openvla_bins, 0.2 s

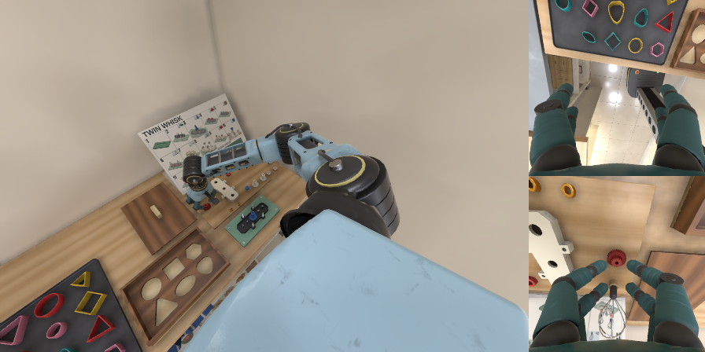R -246 98 733, -17 52 84, -61 61 -50, 26, tips 19 -21 131, 19 21 131, -19 21 131, -19 -21 131. L -431 429 166, 0 64 77, 56 -64 53, 112, tips 19 66 131, 19 -66 131, -19 -66 131, -19 66 131. Base. Head -56 51. Camera 689, 0 -64 -77

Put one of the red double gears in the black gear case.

124 131 137 128 128 128 58 128 128 128 128 128 128 128 128 128 128 128 128 128 128 128 128 128 128 255 128 128 128 128 128 128 128 128 128 128 128 128 128 128 128 128 128
